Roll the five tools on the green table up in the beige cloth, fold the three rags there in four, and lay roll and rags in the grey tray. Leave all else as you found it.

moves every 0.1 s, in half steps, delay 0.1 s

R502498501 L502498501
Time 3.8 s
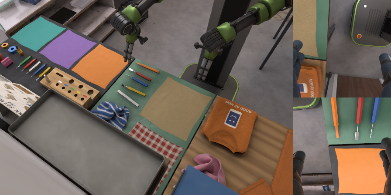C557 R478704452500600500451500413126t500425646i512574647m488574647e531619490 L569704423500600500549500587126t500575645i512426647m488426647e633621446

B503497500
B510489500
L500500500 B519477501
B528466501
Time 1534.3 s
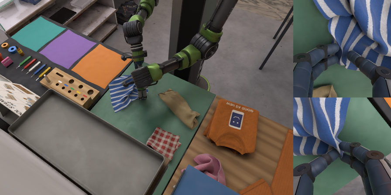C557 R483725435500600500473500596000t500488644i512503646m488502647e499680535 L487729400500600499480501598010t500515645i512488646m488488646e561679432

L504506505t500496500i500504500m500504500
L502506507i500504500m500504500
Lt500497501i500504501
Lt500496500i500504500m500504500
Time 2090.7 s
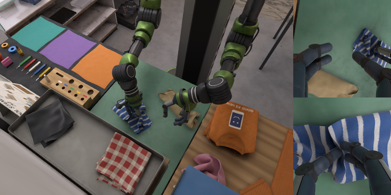C557 R476727372488599495437496577000t500490646i512505648m488510646e499666470 L520699350459589481414469541034t500526645i512475646m488475646e597668429

R502474501
R502472501
R500468503
R499466502
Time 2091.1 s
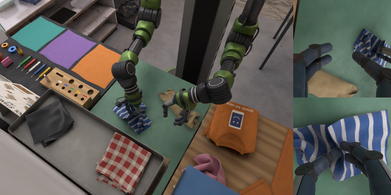C557 R477722372488599495437496577000t500490646i512505648m488510646e499666470 L520699350459589481414469541034t500526645i512475646m488475646e597668429

R499462502
R500460500
R502458501
R502458501
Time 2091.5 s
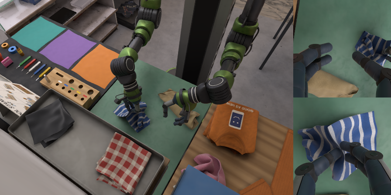C557 R476716372488599495437496577000t500490646i512505648m488510646e499665470 L520699350459589481414469541034t500526645i512475646m488475646e597668429

R502458501
R500458500
R500458500500498500500
R500458500500496500500
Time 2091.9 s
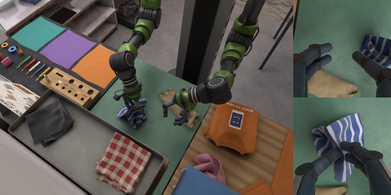C557 R476708371488599495437496577000t500490646i512505648m488510646e499665469 L520699350459589481414469541034t500526645i512475646m488475646e597668429

R503458500500496500500
R505458496500496500500
R506458495500496500500
R505458494500496500500
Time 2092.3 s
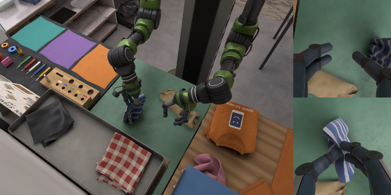C557 R477701371488599495435496576000t500490646i512505648m488510646e498665467 L520699350459589481414469541034t500526645i512475646m488475646e597668429

R505458494500496500500
R506458492500496500500
R504470495
hold
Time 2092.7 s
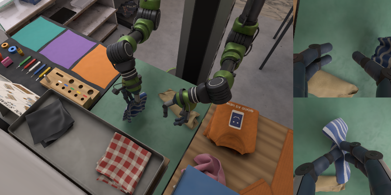C557 R478694369488599494433496574000t500490646i512505648m488510646e497663464 L520699350459589481414469541034t500526645i512475646m488475646e597668429

hold
hold
hold
hold
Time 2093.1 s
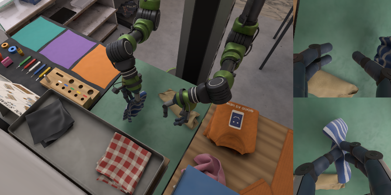C557 R478693369488599494433496574000t500490646i512505648m488510646e497663464 L520699350459589481414469541034t500526645i512475646m488475646e597668429

hold
hold
hold
hold
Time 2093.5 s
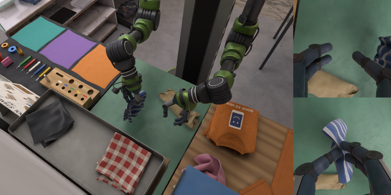C557 R478693369488599494433496574000t500490646i512505648m488510646e497663464 L520699350459589481414469541034t500526645i512475646m488475646e597668429

hold
hold
hold
hold
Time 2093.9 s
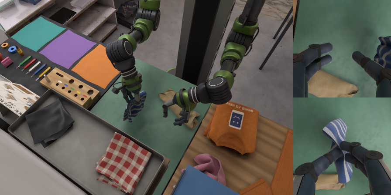C557 R478693369488599494433496574000t500490646i512505648m488510646e497663464 L520699350459589481414469541034t500526645i512475646m488475646e597668429

hold
hold
hold
hold
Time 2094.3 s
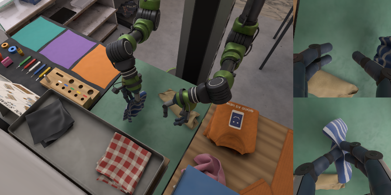C557 R478693369488599494433496574000t500490646i512505648m488510646e497663464 L520699350459589481414469541034t500526645i512475646m488475646e597668429

hold
hold
hold
hold
hold
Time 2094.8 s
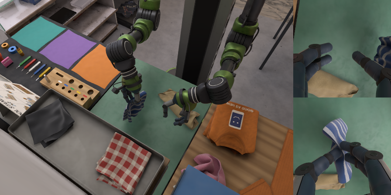C557 R478693369488599494433496574000t500490646i512505648m488510646e497663464 L520699350459589481414469541034t500526645i512475646m488475646e597668429

R500496500
R504478495500496500500
R505456486497494500500
R510440480496492502500
R510436477
